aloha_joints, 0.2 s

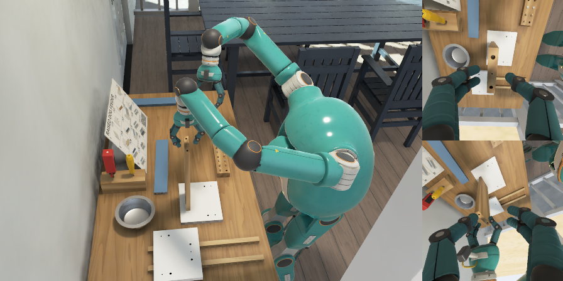R joints 129 70 -83 99 -50 81 83, 429 -105 466, 9 36 -93, -91 41 7, 50, tips 0 -34 145, 12 33 146, -12 33 146. L joints 115 30 -68 64 -78 104 -119, 511 0 378, 0 -1 -100, -100 0 0, 44, tips 0 31 145, 12 -30 147, -12 -30 147. Torso joints 473. Base. Camera 568 958 1283, -11 -72 -68, -99 12 4
[2.010, 0.532, -1.183, 1.109, -1.355, 1.823, -2.081, 0.35, 0.000, 0.031, 0.145, 0.012, -0.030, 0.147, -0.012, -0.030, 0.147, 2.251, 1.229, -1.451, 1.725, -0.876, 1.415, 1.456, 0.40, 0.000, -0.034, 0.145, 0.012, 0.033, 0.146, -0.012, 0.033, 0.146, 0.473, 0.000, 0.000, 0.000]

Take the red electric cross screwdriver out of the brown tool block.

[2.012, 0.542, -1.176, 1.121, -1.353, 1.818, -2.076, 0.35, 0.000, 0.031, 0.145, 0.012, -0.030, 0.147, -0.012, -0.030, 0.147, 2.252, 1.229, -1.450, 1.726, -0.875, 1.416, 1.457, 0.41, 0.000, -0.035, 0.145, 0.012, 0.035, 0.146, -0.012, 0.035, 0.147, 0.473, 0.000, 0.000, 0.000]
